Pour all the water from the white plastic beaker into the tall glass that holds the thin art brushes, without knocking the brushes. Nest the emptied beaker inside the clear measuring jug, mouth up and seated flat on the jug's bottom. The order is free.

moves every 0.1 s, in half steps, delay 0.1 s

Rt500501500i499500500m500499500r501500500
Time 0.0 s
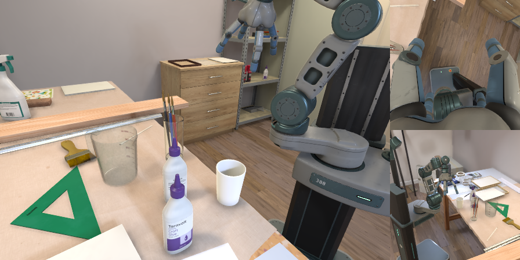C526 R542519448492590543599503512160t500407658i593500658m500593658r407500658e597494404

R500500498500502502500t500512500i488500500m500488500r512500500
R499498494497508504500
R496498487495516507500t500511499i489500499m500489499r511500499
R496496479494524511500t500511499i490500499m500490499r510500499
R495496471491534517500t500501500i499500500m500499500r501500500
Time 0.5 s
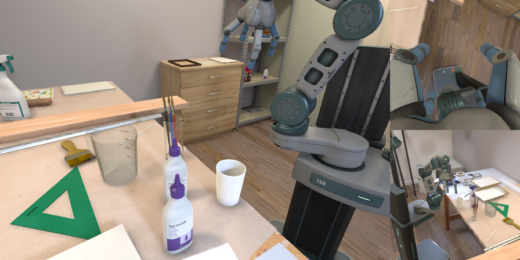C526 R541518445491591540599510498134t500424657i577500657m500577657r423500657e597495402

R492494464486542522500t500510501i485500502m500485502r515500502
R491494458484546523500t500504500i495500500m500495500r505500500
R492496456484548523500t500511501i484500501m500484501r516500501
R490496453484550523500t500522499i468500497m500468497r532500497
R490496453482552523500t500498500i503500499m500503499r497500499
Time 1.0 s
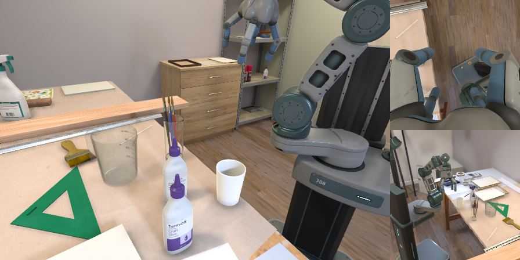C526 R539517433487594531584527453093t500442658i554500658m500554658r446500658e600496397

R490498453482552521500t500491499
R492500454482550521500
R492500454482550521500
R492502454480550521500
R492504454480550521500e516506468
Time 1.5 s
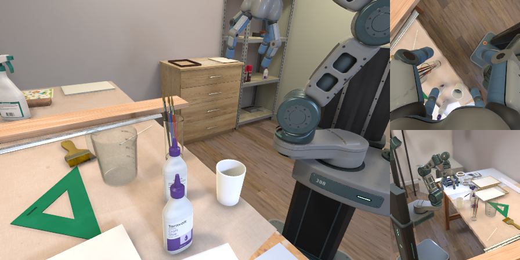C526 R537517422482596523552529419124t500428657i571500658m500571658r429500658e603497391

R492504454480550521500
R494506454480550521500
R493508458480550521500
R493508458478550520500
R494510456478550520500
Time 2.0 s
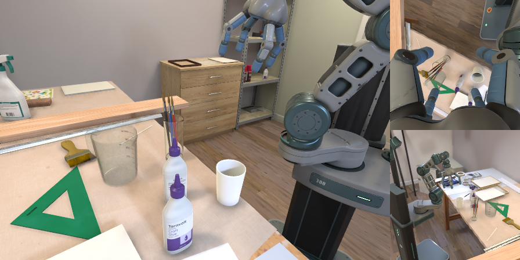C526 R535519410472595515504517401124t500428657i572500657m500572657r428500657e609499384

R495512458478550520500
R495514458478548522500
R497514459476548522500
R497516461475548524500
R497518461475546524500
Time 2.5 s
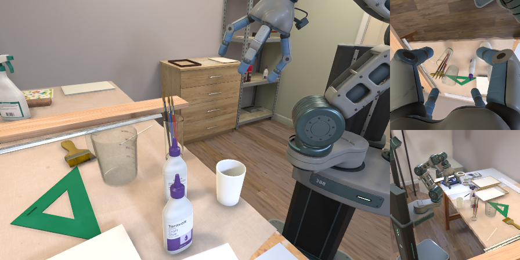C526 R533523398457590510455489412124t500428657i572500657m500572657r428500657e619502378

R497520463475546524500
R499522463473546526500
R499522463473544528500
R500522465473542528500
R500524467472542529500
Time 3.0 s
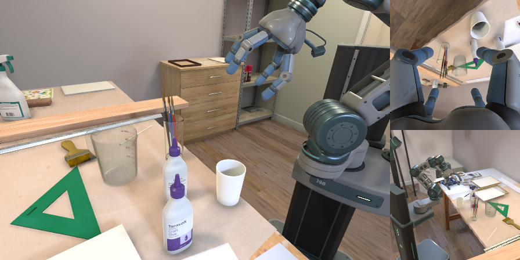C526 R532528390443581510432459439124t500428657i572500657m500572657r428500657e633507375

R500528467472540531500
R502528468470538531500
R501530470470536533500
R501532472469536535500
R503528474472530529500
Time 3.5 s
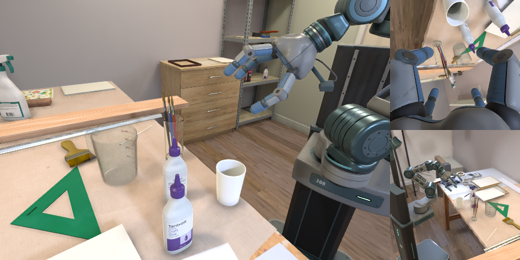C526 R531537381423562513436425483124t500428657i572500657m500572657r428500657e650511377

R503520482480520523500
R500516488485514518500
R500514488487514516500e514480513
R501516486485516518500e518454477
R501524484480518523500e516428466
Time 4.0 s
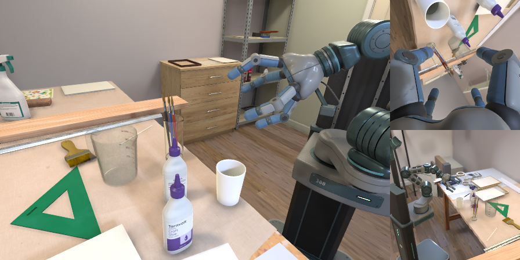C526 R531540378416552517448415503124t500428657i572500657m500572657r428500657e656505379

R502532480472522529500e491418492
R502538480467524537500e457428510
R502542478464524540500e427448497
R502544476464522540500
R502544476464520542500
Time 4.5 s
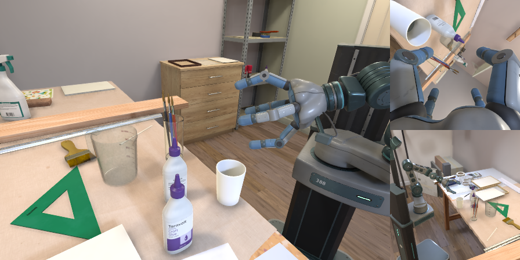C526 R532550372407527524484410541124t500428657i572500657m500572657r428500657e643490376

R500542476464518542500e396524400
R500542476464514540500
R504540480467512535500
R501534484472510529500
R499526492480508523500
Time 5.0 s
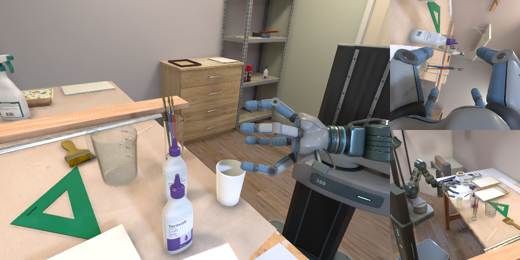C526 R532560367405505530516425565124t500428657i572500657m500572657r428500657e622502352

R501516496487504516500
R500508498
Re515512519
hold
hold
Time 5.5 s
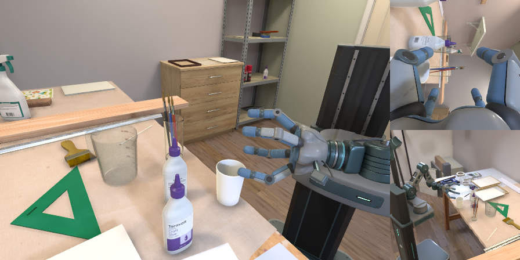C526 R532561367405501531521429567124t500428657i572500657m500572657r428500657e622508350

hold
R500502500498500500500
hold
R498508502500502500500
R492520501t500501500i499500500m500499500r501500500e489520494
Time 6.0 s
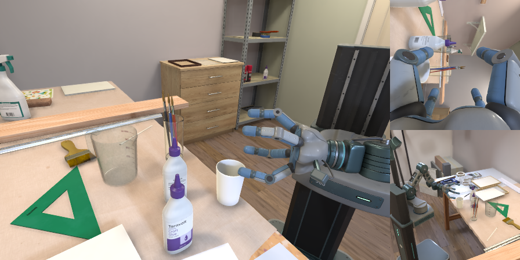C526 R532562367405502531521429567124t500428657i572500657m500572657r428500657e622509350

R485538503500504500500e486540497
R480554507500506500500t500503500i497500500m500497500r502500500e482556497
R477562506500506500500t500504500i494500500m500494500r506500500e478562496
R479560504500504500500t500503500i498500500m500498500r502500500e477560494
R485552505500502500500t500503500i497500500m500497500r503500500e481550494
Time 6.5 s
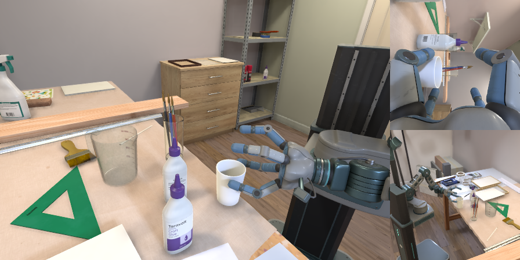C526 R527576369407501536524429566117t500432657i568500657m500568657r432500657e616523349

R489544504t500506500i491500500m500491500r508500500e486542497
R494530501t500501500i498500500m500498500r502500500e495528503
R496518501t500505500i493500500m500493500r507500500
R498508502t500500501i501500500m500501500r499500500
Rt500500501r499500500
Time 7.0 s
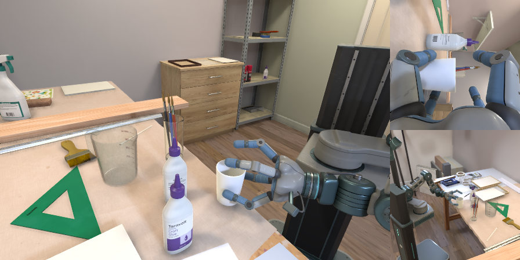C526 R525582369407501536524429566106t500437658i562500657m500562657r437500657e614530348

R500502500t500499500
Rt500504499i495500500m500495500r505500500
Rt500503499i495500500m500495500r505500500
Rt500505500i495500500m500495500r505500500
Rt500505500i495500500m500495500r505500500
Rt500505500i495500500m500495500r505500500
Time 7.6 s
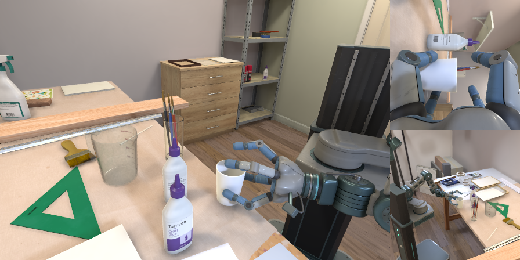C526 R525582369407502536524429566098t500441657i558500658m500558658r441500658e614530348

Rt500499500i495500500m500495500r500500499
Rt500499500i495500500m500495500r499500500
Ri495500500m500495500
Ri495500500m500495500
Ri495500500m500495500
Ri495500500m500495500
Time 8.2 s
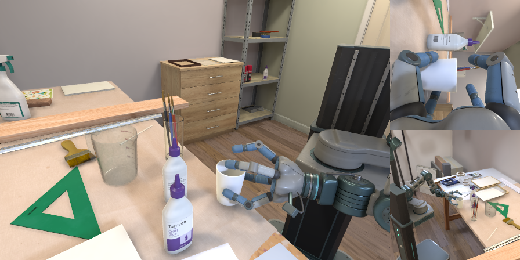C526 R525582369407502536524429566089t500440657i548500658m500548658r440500658e614530348

Ri495500500m500495500
Ri495500500m500495500
Ri495500500m500495500
Ri495500500m500495500
Ri495500500m500495500
Ri495500500m500495500
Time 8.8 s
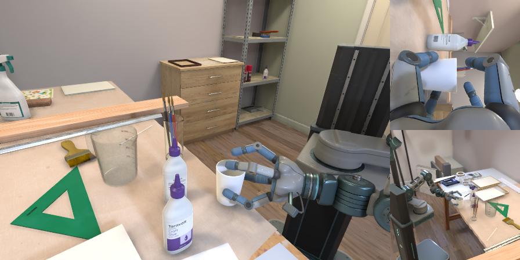C526 R525582369407502536524429566082t500440657i541500658m500541658r440500658e614530348

Ri495500500m500495500
Ri495500500m500495500
Ri495500500m500495500
Ri495500500m500495500
Ri495500500m500495500
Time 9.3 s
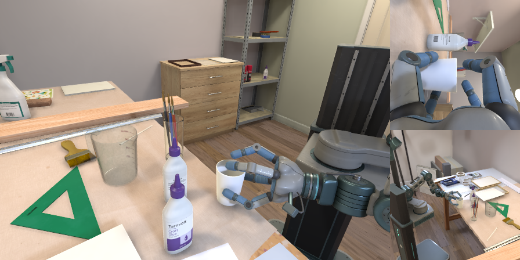C526 R525582369407502536524429566075t500440657i534500658m500534658r440500658e614530348

Ri495500500m500495500
Ri495500500m500495500
Ri495500500m500495500
Ri495500500m500495500
Ri495500500m500495500
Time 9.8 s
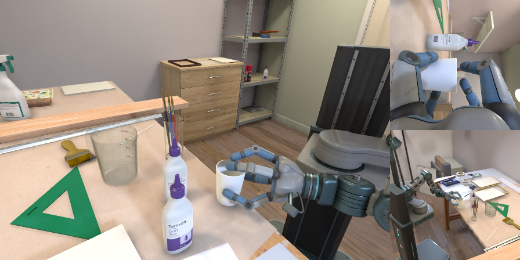C526 R525582369407502536524429566067t500440657i526500658m500526658r440500658e614530348

Ri495500500m500495500
Ri495500500m500495500
Ri495500500m500495500
Ri495500500m500495500
Ri495500500m500495500
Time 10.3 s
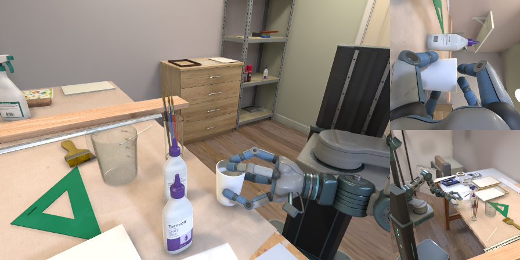C526 R525582369407502536524429566060t500440657i519500658m500519658r440500658e614530348

Ri495500500m500495500
Ri495500500m500495500
Ri494500500m500495500
Ri494500500m500494500
Ri494500500m500494500
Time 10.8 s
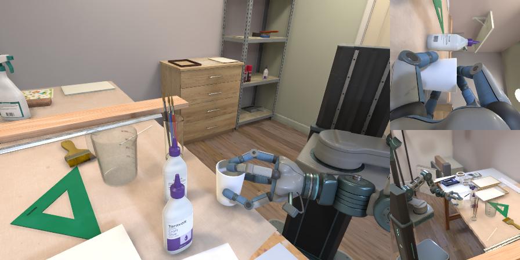C526 R525582369407502536524429566054t500440657i512500658m500513658r440500658e614530348

Ri494500499m500494499
Rt500502500i496500498m500496498r503500500
Rt500506500i492500495m500492495r508500500
Rt500509499i487500492m500487492r513500499
Rt500509499i487500492m500487492r513500499
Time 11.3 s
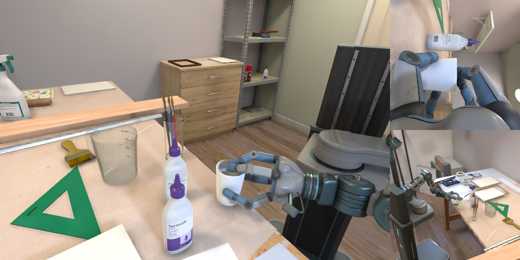C526 R525582369407502536524429566048t500443657i509500658m500510658r442500658e614530348

Rt500509499i486500492m500486492r514500498
Rr514500498
Rm500486493
Ri486500493
hold
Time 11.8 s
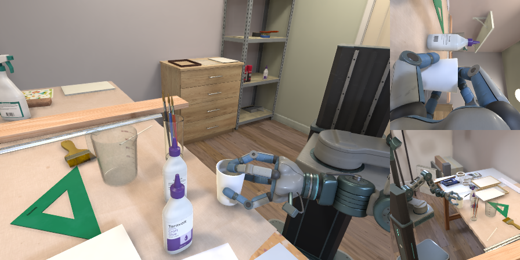C526 R525582369407502536524429566047t500443657i509500658m500510658r443500657e614530348

R500498500
R500494500
R500490502
R497480508
R494472513502500498500
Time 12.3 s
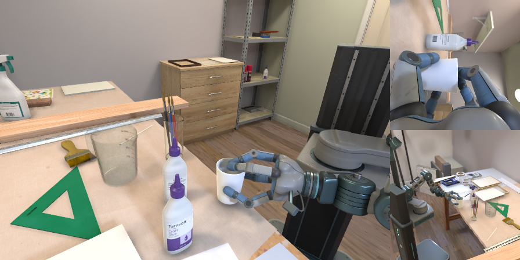C526 R525580369407502535524429566047t500443657i509500658m500510658r443500657e615528349

R487462524505500497500
R482452533507498497500
R477446547509498496500
R471442556511498494500
R468440563514496492500
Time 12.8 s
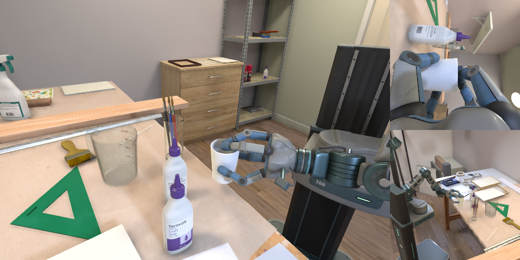C526 R519566381406503534520423561047t500443657i509500658m500510658r443500657e614515359

R465440569516496493500
R464440573516496493500e501430549
R464442573514496492500e510428545
R463444570514496492500e525438543
R464444573516496493500e535456543
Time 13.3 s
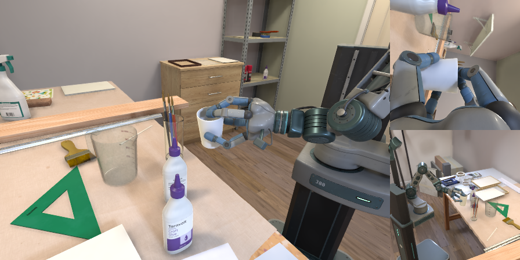C526 R510551400406505532513415550047t500443657i509500658m500510658r443500657e616498372

R464452573516496493500e529474540
R462464572516494491500e509486530
R462482576516494489500e473488513
R460494576516494491500e440492505
R458506574516494491500e421500518
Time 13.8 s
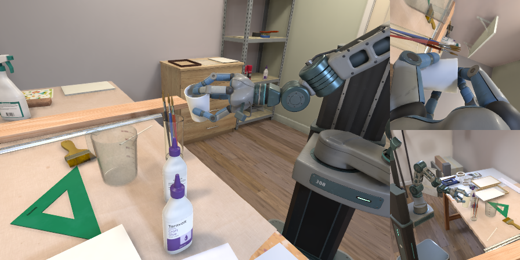C526 R500546420405508530504407538047t500443657i509500658m500510658r443500657e613493377

R463514570516494493500e422510537
R470516562513494494500e437514543
R475518548509496496500e452514540
R482514533507496495500e468512531
R488510520
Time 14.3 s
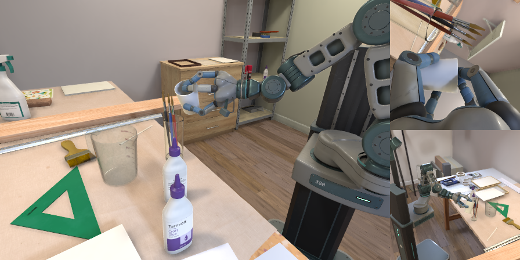C526 R493549433405510528499404529047t500443657i509500658m500510658r443500657e598496386

R494506511502498498500
hold
hold
hold
R499502496505500497500
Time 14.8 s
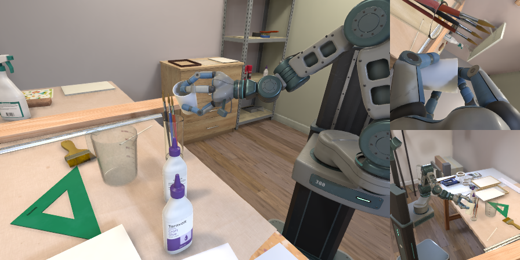C526 R493550434404510528498404528047t500443657i509500658m500510658r443500657e597497387

R496506491511500496500
R493512484520500491500e487496494
R491518480525498488500e481494490
R489518480527498487500e482494489
R489516480528498489500
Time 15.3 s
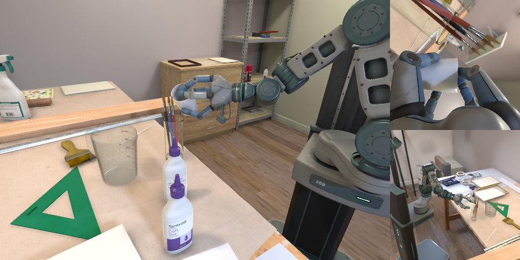C526 R490554429405513529489401508047t500443657i509500658m500510658r443500657e594496385

R493512484526498489500
R494508487520500489500
R496506491516500493500
R497504493513500494500
R499502496511500494500
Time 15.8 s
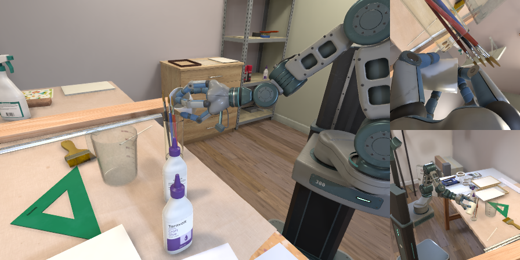C526 R489556427406515531482402493047t500443657i509500658m500510658r443500657e593495383

R499500496511500496500
R499502496509500496500
R499502496509500496500
R499502496509500498500
R499502496509500498500
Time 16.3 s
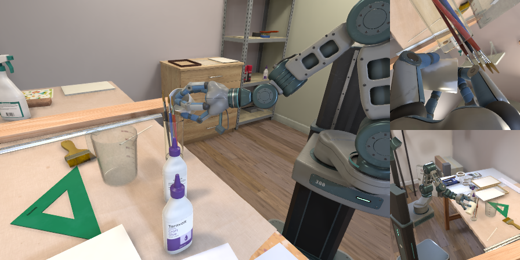C526 R489556426406515532479404484047t500443657i509500658m500510658r443500657e593495382

R498502498509500496500
R498500498509500496500
R499500496509500498500
R499500496509500498500
R499498496509500496500
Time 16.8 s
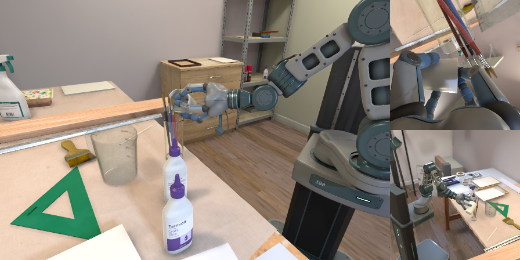C526 R488557425407516533476406477047t500443657i509500658m500510658r443500657e593495381

R500498498509500496500
R500498498509500496500
R498498498509500498500
R498498498509500498500
R498498498509502496500
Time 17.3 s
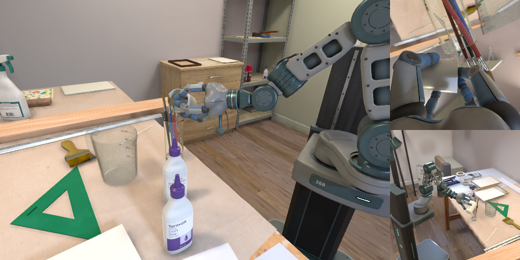C526 R488556424408516534472409469047t500443657i509500658m500510658r443500657e593495379

R499498496509502496500
R499500496509500496500
R500500498509500496500
R498498498509500498500
R499498496509500498500
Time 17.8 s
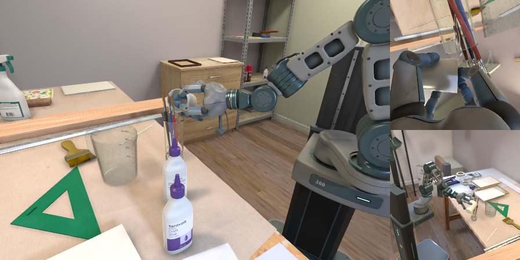C526 R488556423408517536469412463047t500443657i509500658m500510658r443500657e593494378

R498500498509500496500
R500498498509500496500
R499498496509500496500
R499498496511500496500
R498500498511500496500
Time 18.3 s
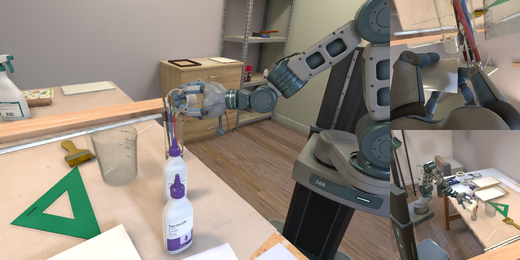C526 R487556423409517537466417456047t500443657i509500658m500510658r443500657e593494377

R498500498511500494500
R499498496511500494500
R499498496511500496500
R499498496511500496500
R499500496513500494500
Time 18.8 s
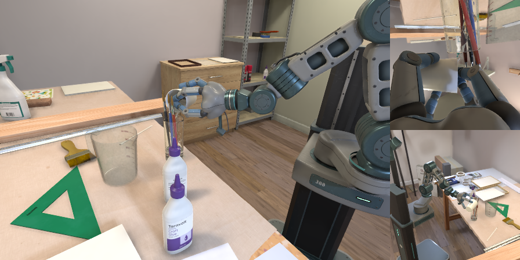C526 R487556422410517539463423448047t500443657i509500658m500510658r443500657e593494376

R499498496513500494500
R497498495515500495500
R497498495518500493500
R499500496518500491500
R499500496516500493500
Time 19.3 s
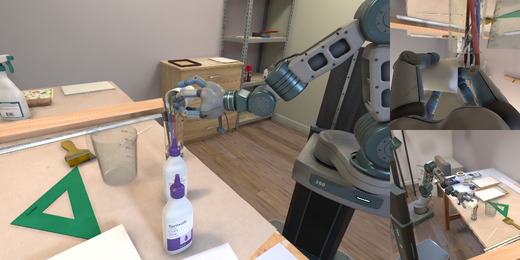C526 R487556421411517542458435436047t500443657i509500658m500510658r443500657e593494374

R499500496513500494500
R499500496509500496500
hold
hold
hold
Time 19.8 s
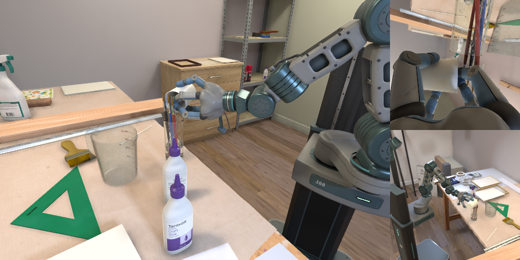C526 R486556420411517542456440433047t500443657i509500658m500510658r443500657e592494373

hold
hold
hold
hold
hold
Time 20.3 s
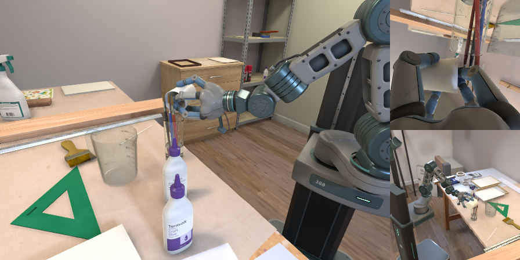C526 R486556420411517542456440433047t500443657i509500658m500510658r443500657e592494374

hold
hold
hold
hold
hold
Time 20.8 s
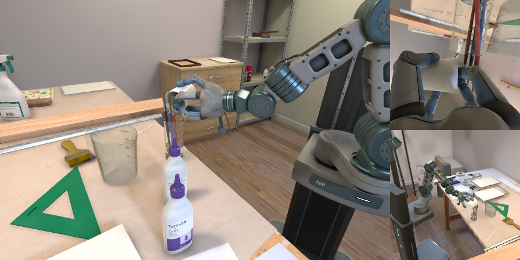C526 R486556420411517542456440433047t500443657i509500658m500510658r443500657e592494374

hold
hold
hold
hold
hold
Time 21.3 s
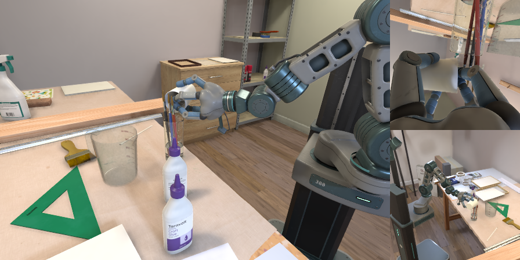C526 R486556420411517542456440433047t500443657i509500658m500510658r443500657e592494374

hold
hold
hold
hold
hold
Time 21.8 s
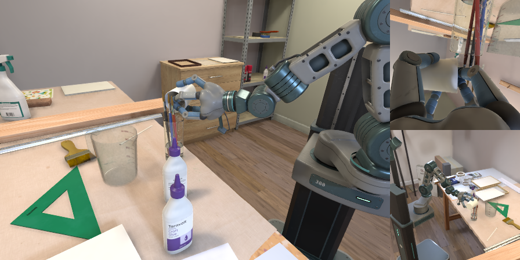C526 R486556420411517542456440433047t500443657i509500658m500510658r443500657e592494374

hold
hold
R500500502498500502500
R499500504491500504500
R503500507484500507500
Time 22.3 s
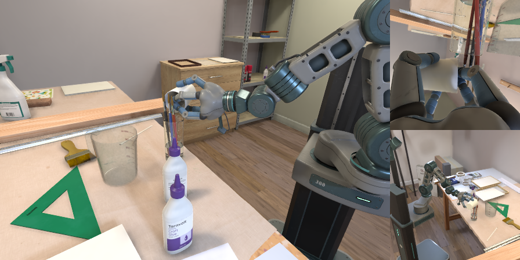C526 R486556420411517542457437435047t500443657i509500658m500510658r443500657e592494374

R505500507478500510500
R504500509471500513500
R504500511469500515500
R504502511467500514500
R504502511465500514500
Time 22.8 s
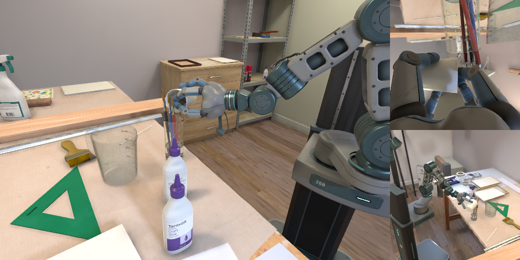C526 R487556423409517538466418454047t500443657i509500658m500510658r443500657e593494377

R504502511467500514500
R506502511467500514500
R506500513467500514500
R506498513467498514500
R505494515467498514500
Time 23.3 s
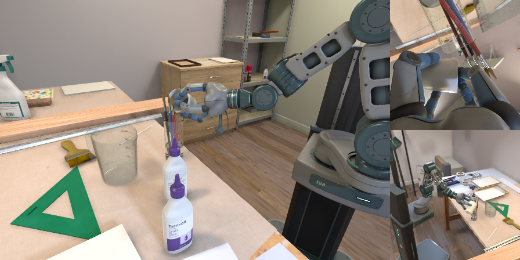C526 R489556426407516533477404482047t500443657i509500658m500510658r443500657e592495381

R507490516467500516500
R509486518465500516500
R508486522465500514500
R507484526467500514500
R506484525467498514500
